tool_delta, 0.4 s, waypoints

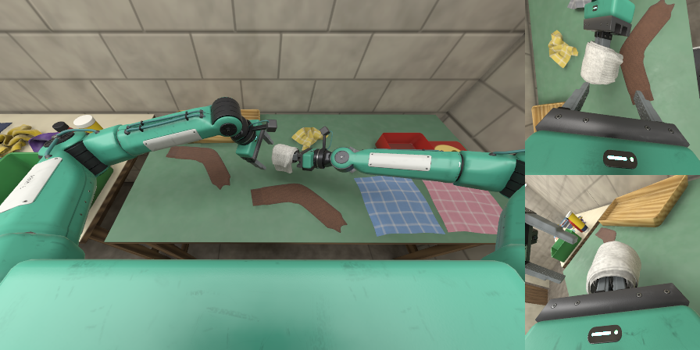R 82 500 446, -84 36 41, 54 46 70, 4. L 11 445 404, 47 86 20, -27 36 -89, 84. Base. Head 0 54. Camera 662, 0 81 58, 100 0 0

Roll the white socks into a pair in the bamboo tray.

R500500500501500439496 L495468515488500500505 B500500500
